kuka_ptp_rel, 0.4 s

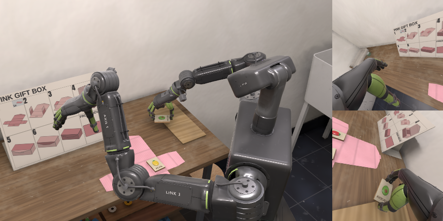R joints 70 90 -87 108 79 -38 9, 426 -429 69, -2 0 -100, 97 23 -2, 65, tips 15 4 124, 24 83 125, 6 84 125, -11 43 57, -22 41 51. L joints 81 1 -30 77 24 -115 33, 587 59 355, 0 0 -100, -100 0 0, 96, tips 15 12 123, 21 -106 124, 4 -106 125, -13 -107 122, -28 -104 102. Torso joints 451. Base. Camera 117 955 1166, 16 -78 -60, -97 -24 5

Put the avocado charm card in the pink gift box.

R: PTP_REL {A1 2.73, A2 -9.37, A3 -2.80, A4 14.85, A5 -30.97, A6 -19.11, A7 50.32}
R: GRIP(49.8)
L: PTP_REL {A1 0.01, A2 -0.02, A3 -0.01, A4 -0.06, A5 -0.01, A6 0.03, A7 -0.01}
